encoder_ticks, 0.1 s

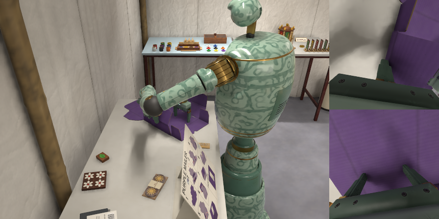R joints 55 1 -85 65 80 -92 6, 423 23 15, 0 1 -100, 100 -5 0, 101. L joints 56 49 -76 92 99 -80 60, 442 233 84, -2 -25 -97, -5 -97 25, 0. Torso joints 418. Base. Camera -539 1195 982, 59 -62 -51, -74 -68 -3
2673,2064,1078,2783,2961,1006,2115,101,2685,2603,1186,3100,3179,1139,2726,0,418,0,0,2048

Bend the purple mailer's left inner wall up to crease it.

2666,2062,1076,2767,2952,1022,2100,101,2680,2634,1193,3078,3186,1135,2678,0,418,0,0,2048
